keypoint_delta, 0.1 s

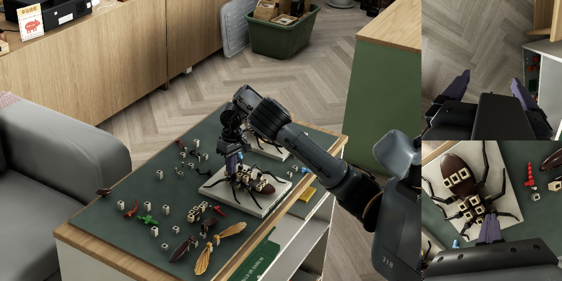R 90 1169 1664, 1 100 0, -74 1 -67, 0. L 196 1403 930, 0 100 0, -55 0 84, 94. Base. Camera 2110, 1 54 84, 100 -2 0

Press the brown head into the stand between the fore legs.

R500500500504500504497500497 L500500500 B500500500
